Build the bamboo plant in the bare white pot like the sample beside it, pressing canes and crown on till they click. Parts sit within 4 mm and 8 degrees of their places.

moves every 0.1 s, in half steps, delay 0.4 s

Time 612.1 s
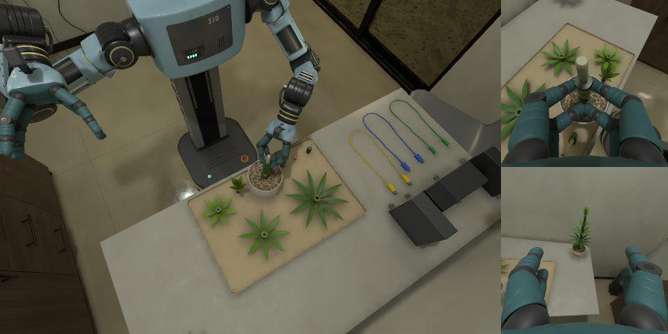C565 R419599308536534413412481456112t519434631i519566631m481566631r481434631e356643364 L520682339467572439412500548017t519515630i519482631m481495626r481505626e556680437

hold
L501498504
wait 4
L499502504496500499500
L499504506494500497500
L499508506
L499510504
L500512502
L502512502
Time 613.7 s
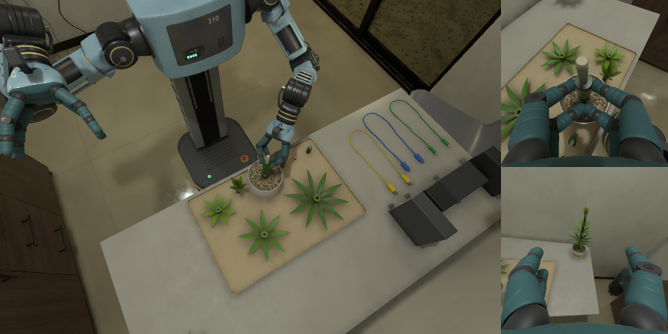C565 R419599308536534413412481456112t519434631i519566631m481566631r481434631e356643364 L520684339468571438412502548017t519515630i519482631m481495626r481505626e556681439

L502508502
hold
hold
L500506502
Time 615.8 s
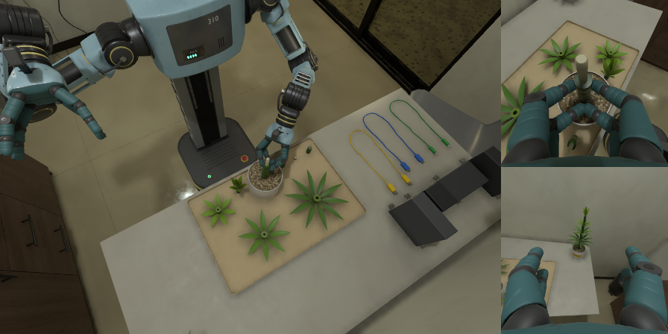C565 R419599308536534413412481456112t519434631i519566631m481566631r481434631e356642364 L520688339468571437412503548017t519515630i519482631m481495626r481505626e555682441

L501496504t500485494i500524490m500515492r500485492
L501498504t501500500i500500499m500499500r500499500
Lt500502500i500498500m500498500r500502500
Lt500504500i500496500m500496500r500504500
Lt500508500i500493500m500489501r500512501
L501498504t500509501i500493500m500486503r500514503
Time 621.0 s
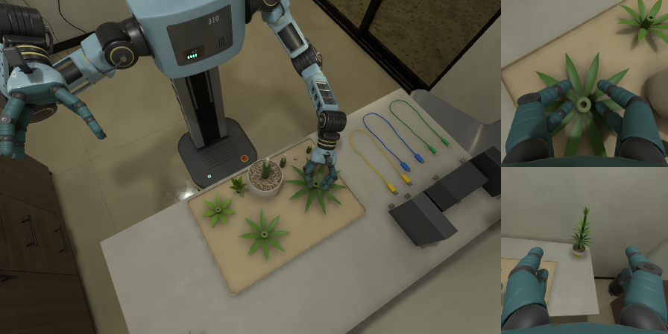C565 R419599308536534413412481456112t519434631i519566631m481566631r481434631e356643364 L564712331490574434401500515035t519525631i519474631m481475631r481525631e558681443

L500502500
hold
L500500502
hold
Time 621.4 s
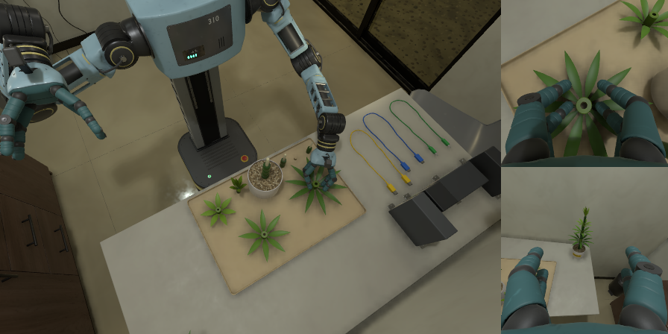C565 R419599308536534413412481456112t519434631i519566631m481566631r481434631e356643364 L565714331490574434401500515035t519525631i519474631m481475631r481525631e558681443

Lt500495500i500505500m500505500r500495500
L502502502
Lt500495500i500505500m500505500r500495500
L500502502t500499500i500502500m500502500r500498500
Lt500496499i500507498m500507498r500493498
L500500502t500492497i500512496m500512496r500488496
L500498502t500491497i500513496m500513496r500487496
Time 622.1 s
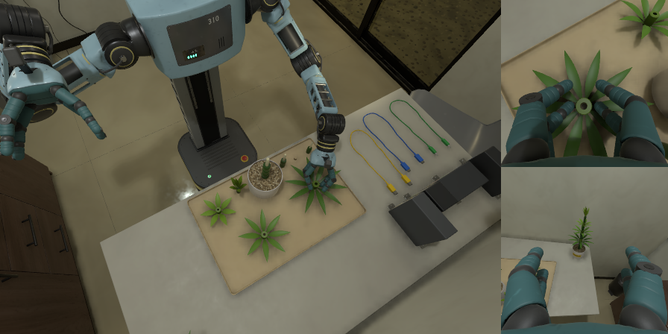C565 R419599308536534413412481456112t519434631i519566631m481566631r481434631e356643364 L565714331490574434401500515027t519521631i519478631m481478631r481521631e557681443

L500482502i500509497m500512496r500488496
L500460502t500505503i500493503m500500501r500501501
L497428504t500507503
L493400503500502500500e516482486
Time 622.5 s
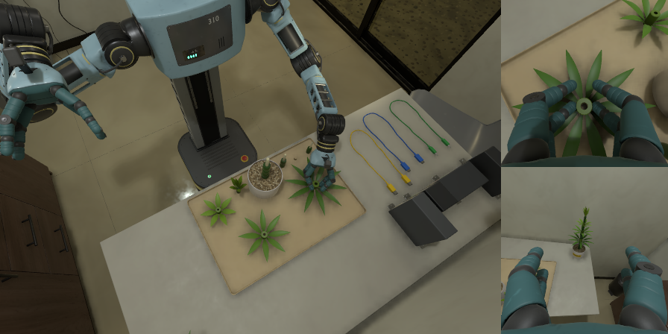C565 R419599308536534413412481456112t519434631i519566631m481566631r481434631e356643364 L564715331490574434401500515013t519515629i519486629m481481630r481518630e557681443

L487382504e517476480
L481374503500504502500m500502500r500499500e516472472
L475374504500504502500e517468468
L471374504500504500500m500502499r500498500e514466462
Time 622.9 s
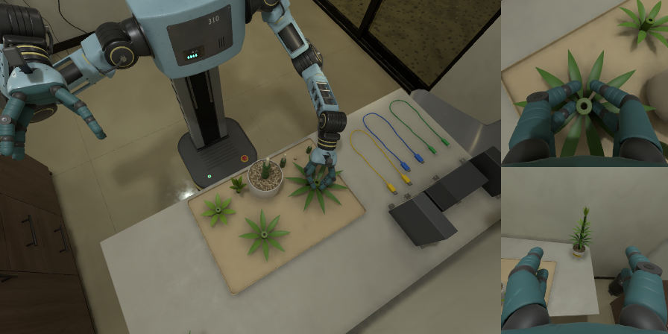C565 R419599308536534413412480456112t519434631i519566631m481566631r481434631e356643364 L564707331490574434401500515017t519517631i519484630m481480632r481520631e560679442

L463376502500504500500m500502499e511464455
L457376502500506500500r500498499e508460451
L447382502m500502499e504460448
L437390504500506500500r500497499e498460445
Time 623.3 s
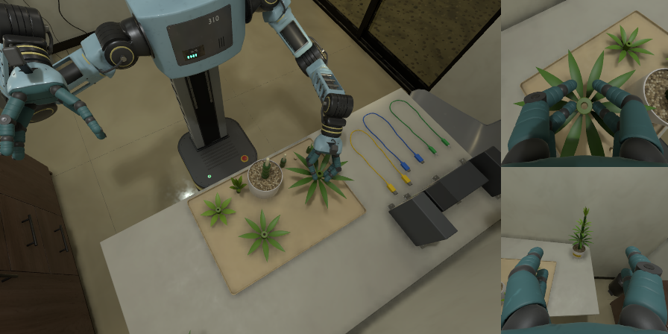C565 R419599308536534413412481456112t519434631i519566631m481566631r481434631e356643364 L561686331489574434401500517021t519518631i519482631m481481632r481520632e562674437

L420404506m500503499e490466446
L406422508500504500500e482474447
L389450509500504500500e473486451
L381476510500504502500r500497499e466498458
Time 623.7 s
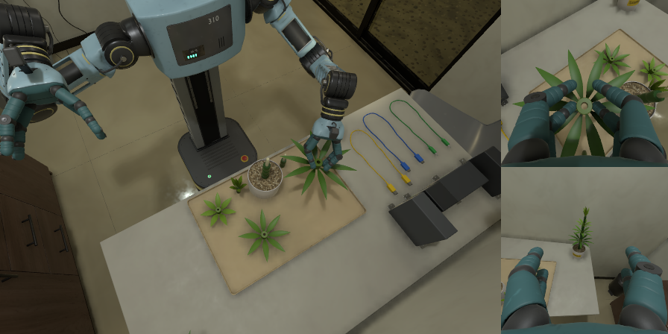C565 R419599308535534413412480456112t519434631i519566631m481566631r481434631e356643364 L553665331487574434402500519021t519518631i519482631m481481631r481520631e563667429

L383502510500504502500e464510470
L395520510500504502500e465516480
L424530509e473520492
L452532507r500497499
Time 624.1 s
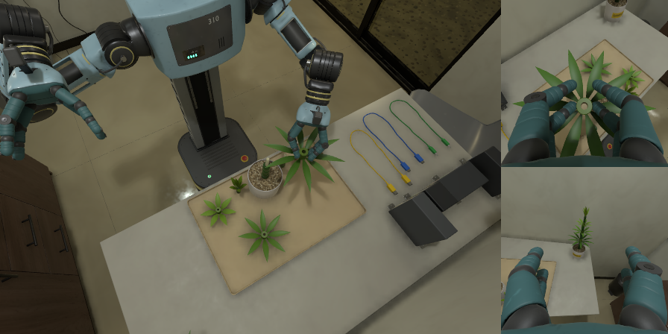C565 R419599308535534413412480456112t519434631i519566631m481566631r481434631e356643364 L539653332487575435402501521021t519518631i519482631m481481631r481519631e561664422

L479526505m500504499
L493520503
L499512504
L502508502
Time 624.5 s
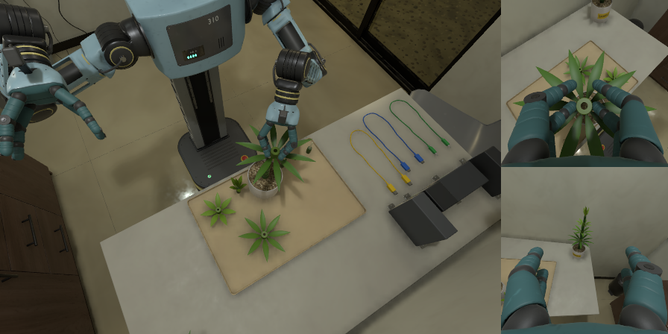C565 R419599308535534413412481456112t519434631i519566631m481566631r481434631e356642364 L520655332485574435403500523021t519518631i519482631m481481631r481519631e555666418

hold
hold
Lm500504499r500496499
hold
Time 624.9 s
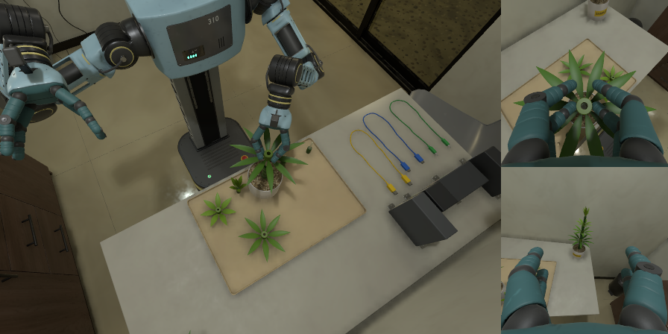C565 R419599308536534413412480456112t519434631i519566631m481566631r481434631e356642364 L518659333485574435403500523021t519518631i519482631m481481631r481519631e555669419

hold
L499500504
L499502504
L499504504m500505499
L501508504
L502510502
L502512502
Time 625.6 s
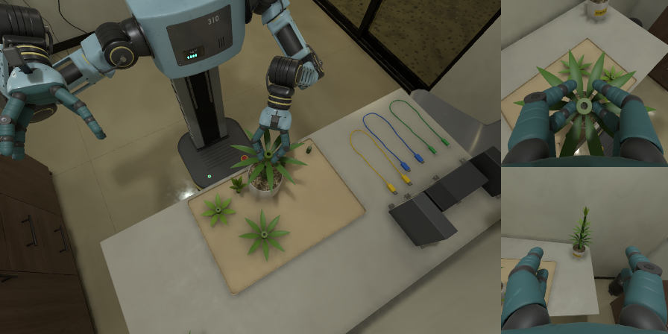C565 R419599308536534413412481456112t519434631i519566631m481566631r481434631e356643364 L518660332484574435403500523021t519518631i519482631m481481631r481519631e555669419

L502512502
L501512504
L501512504
L501512504m500505498
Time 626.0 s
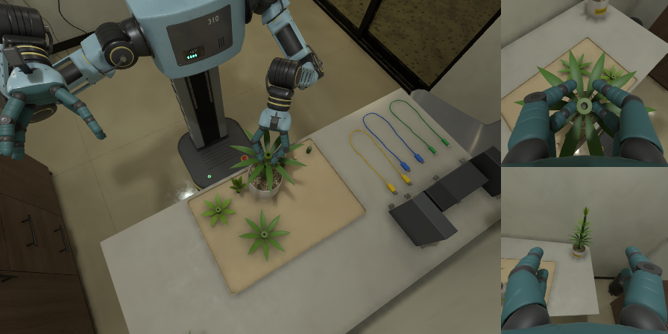C565 R419599308536534413412481456112t519434631i519566631m481566631r481434631e356643364 L518662333484574435403500523021t519518631i519482631m481481631r481519631e555669420

L500512502
L500512502
L500512502r500495499
L501512504
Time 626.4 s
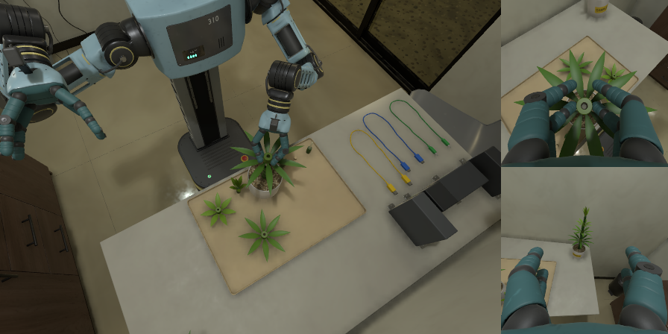C565 R419599308536534413412481456112t519434631i519566631m481566631r481434631e356643364 L518664333484574435403500523021t519518631i519482631m481481631r481519631e555670421

L501512504
L501512504
L500512502
L500512502
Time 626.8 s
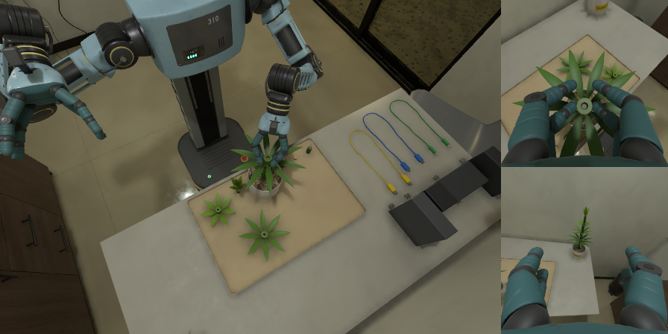C565 R419599308536534413412481456112t519434631i519566631m481566631r481434631e356643364 L518666332484574435403500523021t519518631i519482631m481481631r481519631e555671422

L502512502
L501512504e495510505
L501510504e493510505
L499510504
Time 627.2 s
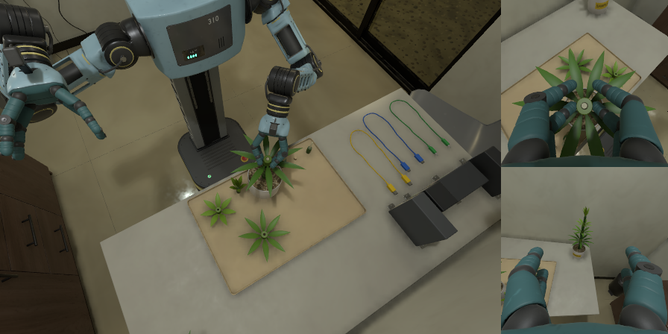C565 R419599308536534413412481456112t519434631i519566631m481566631r481434631e356643364 L517669333484574435403500523021t519518631i519482631m481481631r481519631e555673424

L500510502
Lm500505499
hold
hold
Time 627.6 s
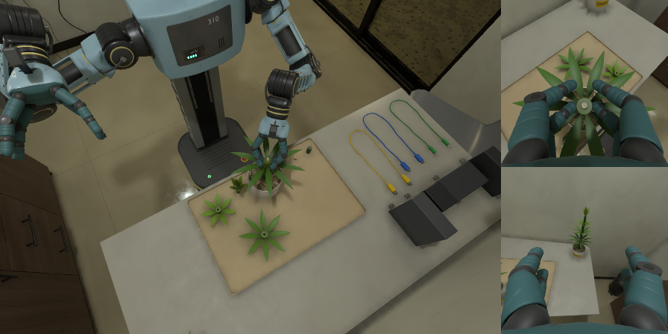C565 R419599308536534413412481456112t519434631i519566631m481566631r481434631e356642364 L518671333484574435403500523021t519518631i519482631m481481631r481519631e554674425

Lr500495498
hold
Lt500507500i500493500m500498499r500502499
L501500504m500496499r500504499
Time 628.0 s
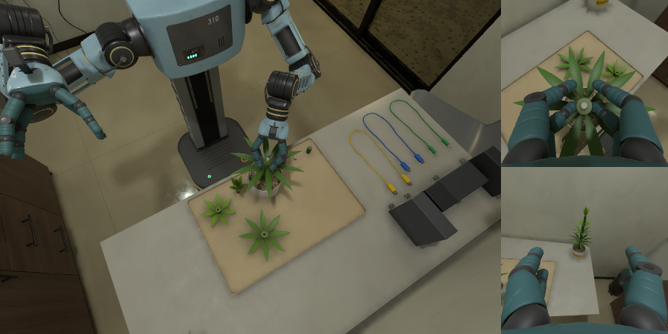C565 R419599308536534413412481456112t519434631i519566631m481566631r481434631e356643364 L518672333484574435403500523021t519518631i519482631m481481631r481519631e554674425

Lm500496499r500504499
Lm500496500r500504500
L503492507r500503501
L506480515m500498501
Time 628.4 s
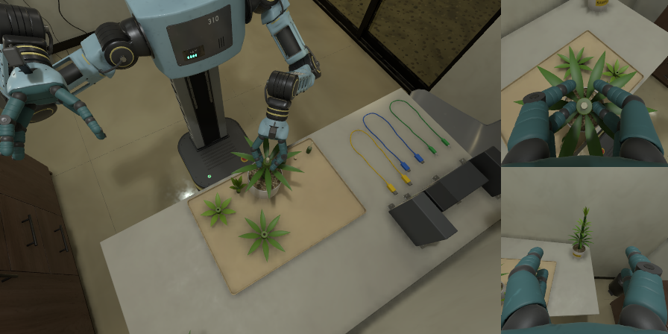C565 R419599308536534413412481456112t519434631i519566631m481566631r481434631e356643364 L518672333484574435403500523027t519522631i519479631m481480631r481520631e554674425

L515470535500502500500r500502501
L529466559498506500500
L546468582498508502500
L562476600496512501500e545508588
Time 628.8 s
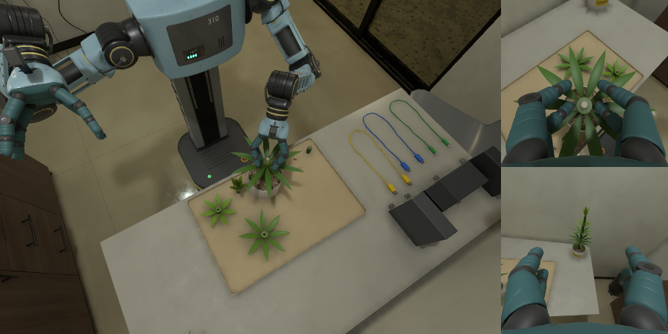C565 R419599308536534413412481456112t519434631i519566631m481566631r481434631e356643364 L518672333484574435403500523034t519525631i519475631m481476631r481524631e554675425

L570490610496516501500e544512612
L574504612496518501500e539510631
L574524609495520503500e528508648
L571546602495520503500e510506657
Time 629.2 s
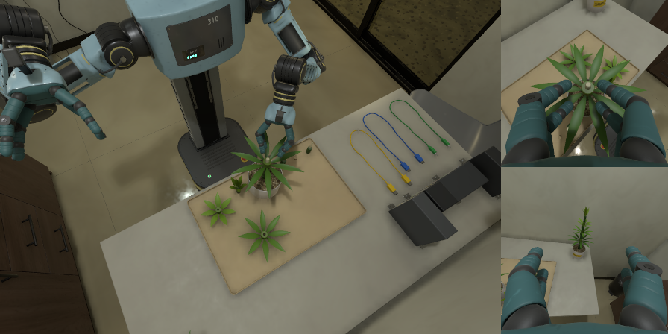C565 R419599308536534413412481456112t519434631i519566631m481566631r481434631e356643364 L523666343482573435403500526035t519525631i519475631m481475631r481525631e559674430

L565574581496520501500e491508648
L549600552496520501500e474510619
L532618517496520501500e466518574
L512624486496518501500e465524529
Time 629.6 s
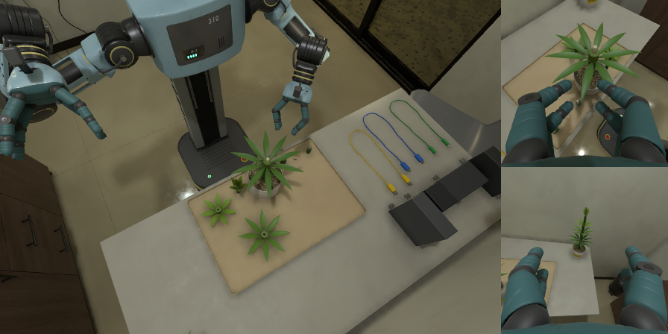C565 R419599308536534413412481456112t519434631i519566631m481566631r481434631e356643364 L536669364473570434407499538035t519525631i519475631m481475631r481525631e565676459

L498622463496516501500e468530495
L487614452496514501500e472530473
L485596455498510502500e474528470
L487574468498506500500
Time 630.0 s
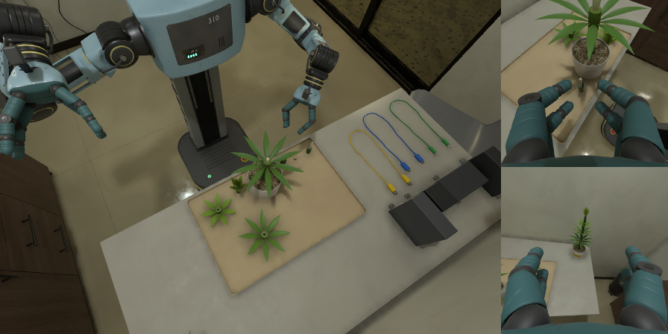C565 R419599309536534413412480456112t519434631i519566631m481566631r481434631e356643364 L542687369464568436413500549035t519525631i519475631m481475631r481525631e560679474

L491546482
hold
hold
L500500502500500500500
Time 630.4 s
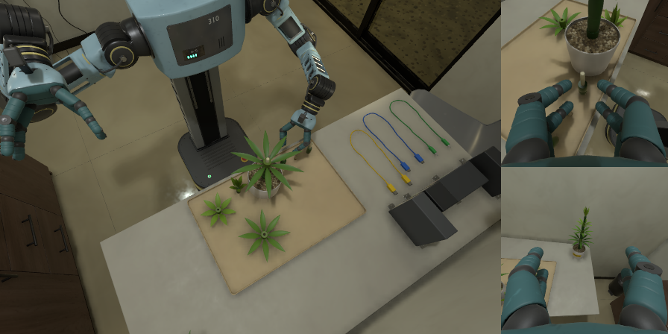C565 R419599308536534413412480456112t519434631i519566631m481566631r481434631e356642364 L540705361459566438416499555035t519525631i519475631m481475631r481525631e556684470

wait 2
L500510498
L499518496
L497528493
L495530493
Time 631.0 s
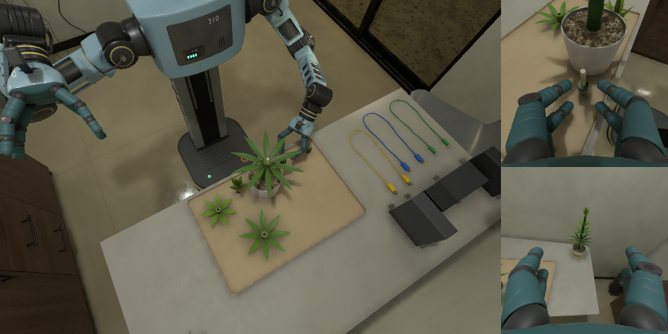C565 R419599308536534413412481456112t519434631i519566631m481566631r481434631e356643364 L540708360459567438417500555035t519525631i519475631m481475631r481525631e555685469

L495528495
L496524497
L498518500
L498512500
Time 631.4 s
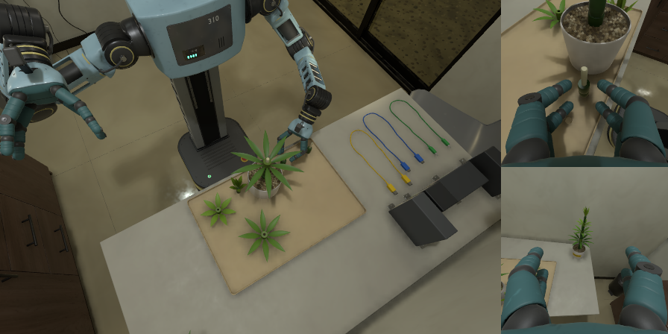C565 R419599308536534413412481456112t519434631i519566631m481566631r481434631e356643364 L539712359459567438417500555035t519525631i519475631m481475631r481525631e554685468

hold
L500502500
hold
hold
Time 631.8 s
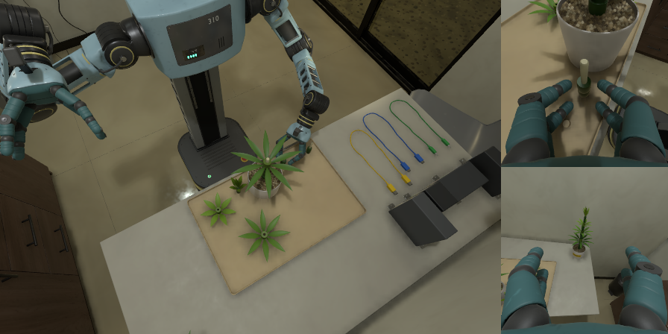C565 R419599308536534413412480456112t519434631i519566631m481566631r481434631e356643364 L539715358459567438417500555035t519525631i519475631m481475631r481525631e553686468

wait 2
Re510508487
Re520516477
Re527520470
Re531520466
R504500501t500506500i500494500m500494500r500506500e531520466 Lt500494500i500506500m500507500r500493500
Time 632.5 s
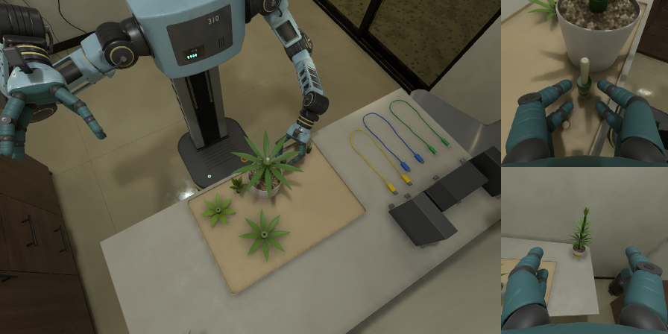C565 R419599308536534413412480456112t519434631i519566631m481566631r481434631e356643364 L539716358459567438417500555035t519525631i519475631m481475631r481525631e553686468

R513508492500498500500t500512500i500488500m500488500r500512500e524518477 Lt500488500i500512500m500512500r500487500
R527520480502496502500t500512500e514510488 L499500504t500493500i500507500m500506500r500493500
R548540465506492503500t500511500i500489500m500489500r500511500 Lt500490497i500516495m500516495r500484495
R565558455508490503500t500511500i500489500m500489500r500511500 Lt499479489i500533482m500532482r500468482
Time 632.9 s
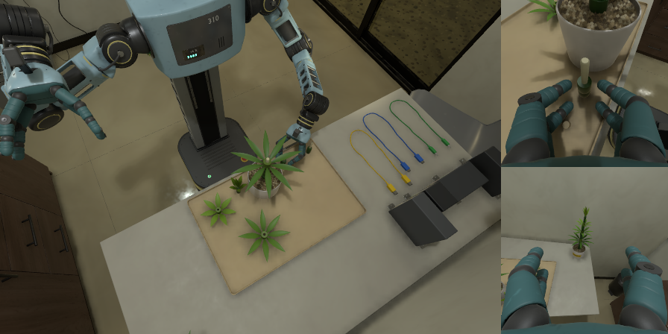C565 R419599308536534413412481456112t519434631i519566631m481566631r481434631e360646360 L539716358459567438417500555034t519525631i519475631m481475631r481525631e553686468

R576574451508486503500t500511500i500489500m500489500r500511500 L500500502t499468480i500545466m500544466r500457466
R580582454510484503500t500511500i500489500m500489500r500511500 Lt500468479i500546463m500536469r500465469
R581588458509482505500t500511500i500489500m500489500r500510500 Li500546462
R581588462511482506500t500511500i500489500m500489500r500511500 L500498502m500535469r500465469
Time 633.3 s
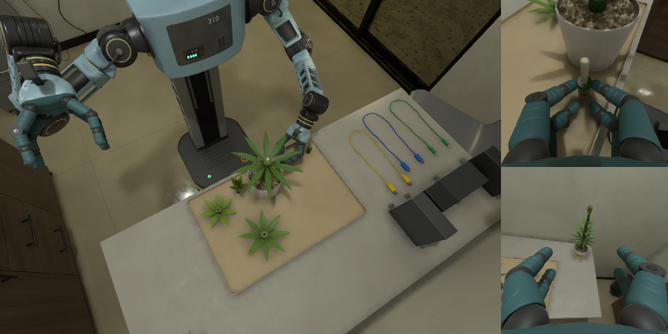C565 R425604304537536415414480454087t519449631i519552631m481552631r481448631e364648357 L539716358459567438417500555016t519516631i519484631m481489629r481511629e553686468

R582590466511482506500t500512500i500489500m500489500r500511500e505498491 L500486502t500469481i500547461
R581592470512480504500t500512500i500489500m500489500r500511500e525516482 L500472502
R581594470514480504500t500506499i500489499m500489499r500512499e536530475 L503452505
R583594472513478506500t500504499i500494499m500494499r500506499e547536471 L508436511
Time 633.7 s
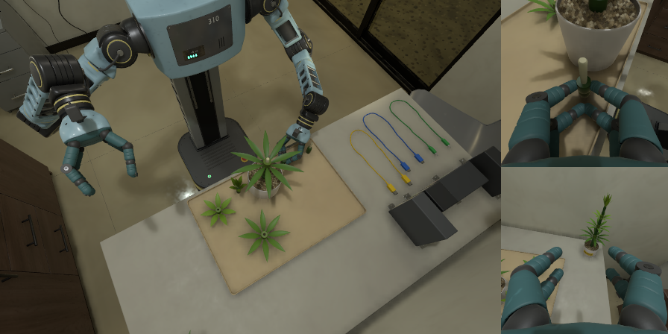C565 R439618296543542421419481445060t519463631i519540632m481540632r481460632e364649357 L539716358459567438417500555013t519513629i519485631m481496627r481505627e553686468

R583594474513478506500e547530473 L522416526e523482512
R584594478513478506500t500508499i500490498m500490498r500509498 L535400538500498500500
R582596480513478506500t500501500i500498500m500498500r500502500 L540386545
R582596482513478506500t500508498i500486497m500486497r500514497 L536376542500496500500
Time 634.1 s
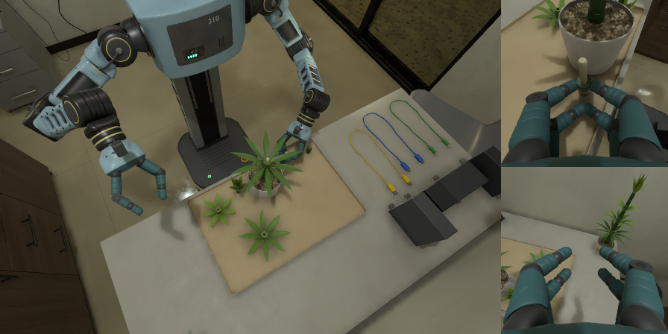C565 R453635290550550429426483435036t519475631i519527631m481527631r481473631e367650354 L539711358459567438417500555013t519513629i519485631m481496627r481505627e554686468

R584596482513478506500t500497501i500502501m500502501r500498501 L527370534500496502500e539466498
R583596484513478506500 L519366523500496502500e537468481
R585596487513478506500 L499368504500496500500e538468453
R585596489513478506500 L480374483500496500500e537466427
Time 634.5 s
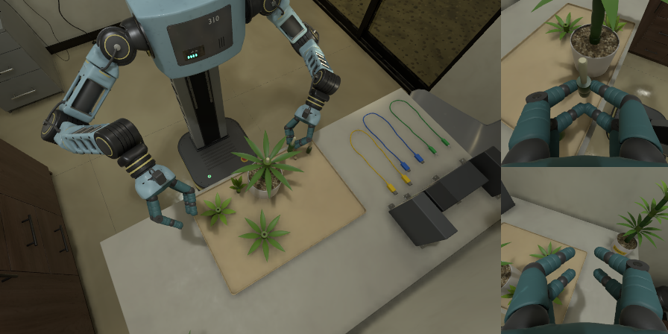C565 R468651286556557440435485425026t519479630i519521630m481521630r481478630e376656350 L544694364460567437416500554013t519513629i519485631m481496627r481505627e559681471

R586594493514480504500 L452394456500496500500e530472399
R585594497514480504500 L431418433e516478383
R587592501512482504500 L416446416498496502500e497484374
R588592507511482506500 L409466409e480488378
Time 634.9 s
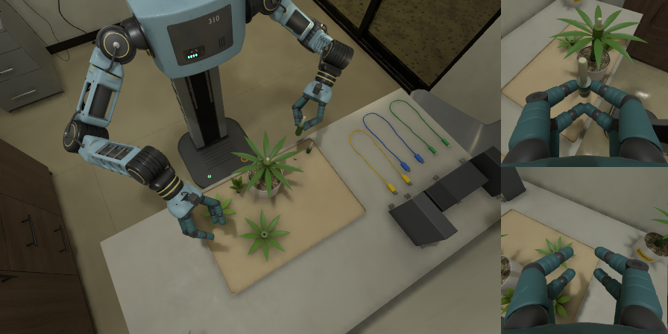C565 R484670283561565455448490415029t519477631i519523631m481523631r481477631e390663346 L546668366462567436414500551013t519513629i519485631m481496627r481505627e567674465

R589592514509484505500 L409486409498496500500e467494388
R588590518510484503500 L412498416e460498403
R582588521508486503500 L431512437
R572580521508488503500 L452520458
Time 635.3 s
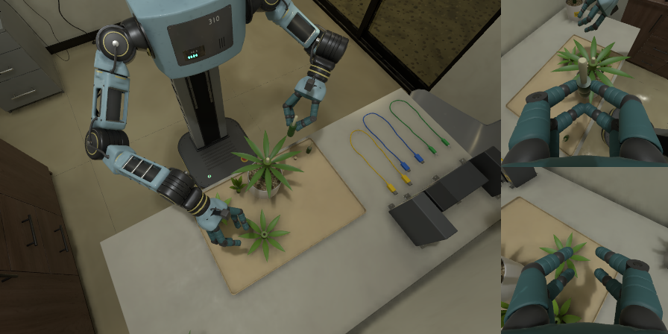C565 R498685283563569466457495410030t519477631i519523631m481523631r481477631e400666345 L536658355463567436413500549013t519513629i519485631m481496627r481505627e569671450

R554566518 L475522480
R534548513 L491518493
R517528507 L498512500
R506512503500500500500 L498508502t500470482i499547460
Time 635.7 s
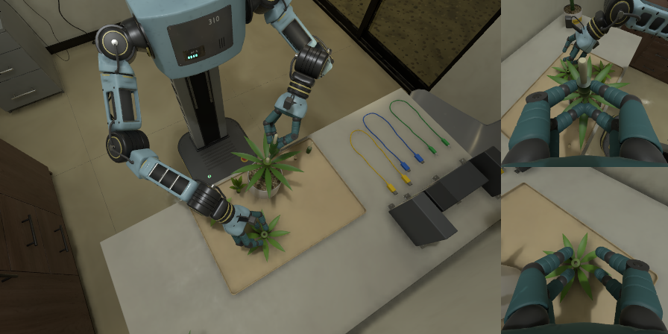C565 R512701286564573476466499406030t519477631i519523631m481523631r481477631e415669345 L522658341464567435412500548013t519513629i519485631m481496627r481505627e564670432

hold
hold
L500500502
hold
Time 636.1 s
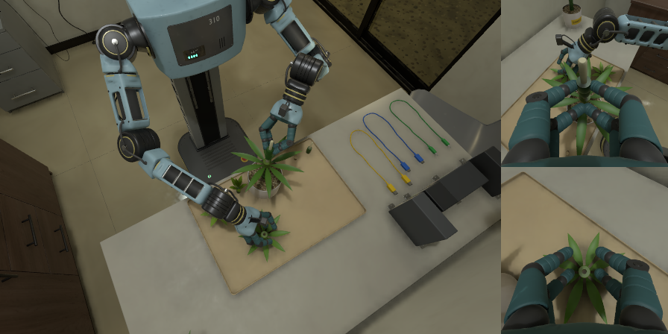C565 R518709288564574478468500405030t519477631i519523631m481523631r481477631e422670346 L521661339464567435412500548013t519513629i519485631m481496627r481505627e562671431

hold
hold
hold
R497496504
L498498502
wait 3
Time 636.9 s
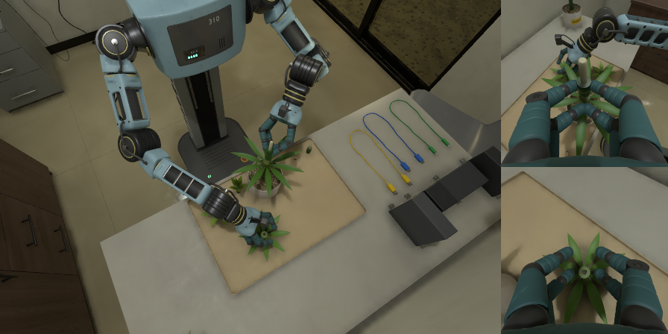C565 R519709288564574478468500405030t519477631i519523631m481523631r481477631e422670346 L521661339464567435412500548013t519513629i519485630m481496627r481505627e562671432

hold
R500504502 L498502502498498498500
R500508502 L498504502499498496500i499547459
R500512502 L497506504
R500512502 L500508502498500498500
R500512502 L500510502
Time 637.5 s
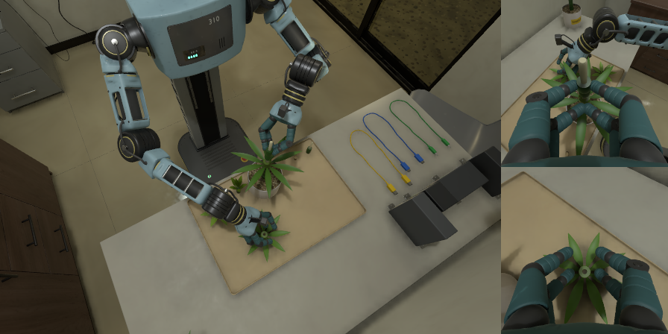C565 R518709288564574478468500405030t519477631i519523631m481523631r481477631e422670346 L520661339464567434412500548013t519513629i519485630m481496627r481505627e562671432

R502512502 L500512502
R502510500 L500510502
R502510500 L500510502
R502510500 L500510502
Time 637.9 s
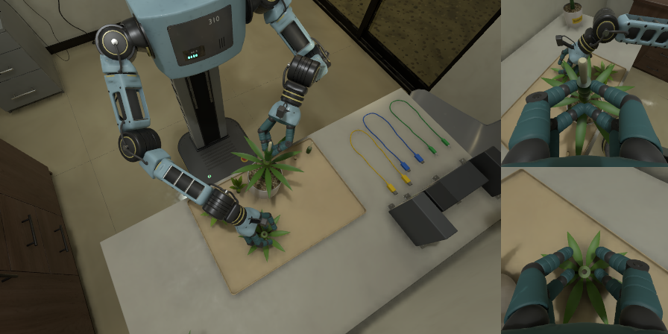C565 R519711288564574478468500405030t519477631i519523631m481523631r481477631e423670347 L520663339466567434412502548013t519513629i519485630m481496627r481505627e562671432

R502510500 L498512502
L498512502
L500510502
L500506502
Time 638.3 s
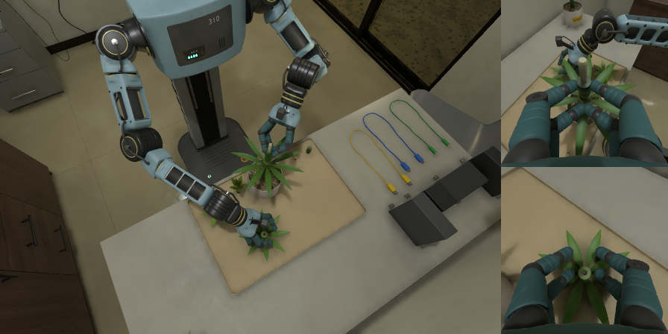C565 R519713288564574478468500405030t519477631i519523631m481523631r481477631e423670347 L520665339466567434412502548013t519513629i519485630m481496627r481505627e562672433

hold
hold
Lt500470483i499547458
hold
